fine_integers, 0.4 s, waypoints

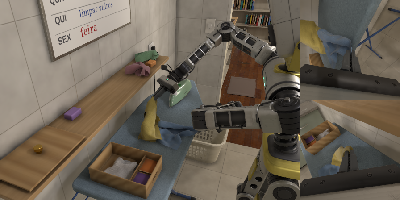R 579 -72 1050, 52 67 -53, 79 -61 0, 2. L 346 -83 901, 76 12 -64, -64 -9 -77, 2. Base. Camera 236 941 1653, 30 -81 -50, -94 -33 -2
57889,-7234,104966,-21847,-10733,-12068,177,34616,-8281,90054,-18043,15525,-7198,181,0,0,0

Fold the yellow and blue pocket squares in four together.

57627,-7946,104915,-21462,-11015,-11943,27,34626,-8268,90058,-18041,15524,-7198,362,1,-1,0
